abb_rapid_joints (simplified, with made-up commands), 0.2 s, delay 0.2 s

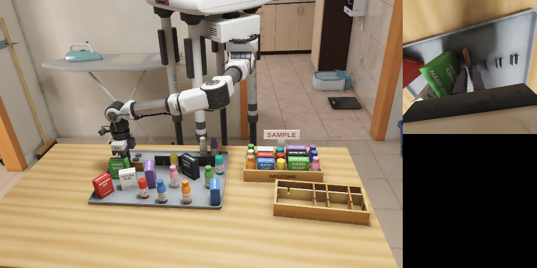R joints 47 90 98 84 89 82 0, 254 -581 40, 0 -1 -100, -76 65 -1, 13. Torso joints 676. Base. Camera 1364 -864 759, -76 43 -49, 53 85 -7
MoveAbsJ [46.9,90.2,98.1,84.1,89.4,81.8,-0.3], v10, fine, tool0;
g_MoveTo 12.8;
Set_torso [676.0];
Set_base [0.0,0.0,0.0];

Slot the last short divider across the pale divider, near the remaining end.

MoveAbsJ [46.9,90.2,98.1,84.2,89.4,81.8,-0.4], v10, fine, tool0;
g_MoveTo 0.0;
Set_base [-0.1,-0.1,0.0];
